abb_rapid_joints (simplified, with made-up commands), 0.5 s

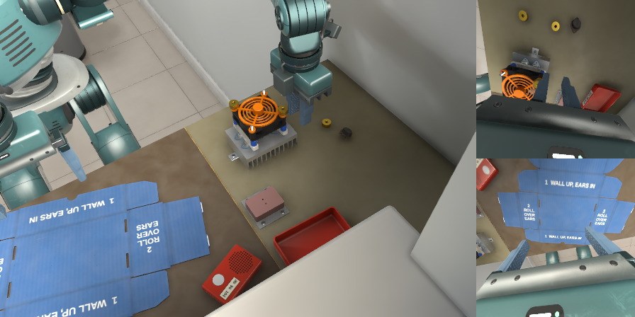R joints 102 12 -84 92 -78 98 -99, 417 13 988, 0 0 -100, 0 -100 0, 110. L joints 81 76 -76 93 88 -95 109, 436 459 899, 1 0 -100, 100 5 1, 25. Torso joints 311. Base. Camera 872 148 1459, -57 23 -79, 49 87 -10
T_ROB_R: MoveAbsJ [101.8,12.5,-84.2,91.9,-78.1,97.9,-99.1], v10, fine, tool0;
T_ROB_R: g_MoveTo 110.0;
T_ROB_L: MoveAbsJ [81.2,76.2,-75.7,93.2,88.2,-95.4,109.3], v10, fine, tool0;
T_ROB_L: g_MoveTo 25.3;
Set_torso [311.0];
Set_base [0.0,0.0,0.0];

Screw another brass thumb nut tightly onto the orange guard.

T_ROB_L: MoveAbsJ [80.7,74.6,-75.1,97.7,88.2,-95.7,115.5], v80, fine, tool0;
Set_base [0.0,0.1,0.0];
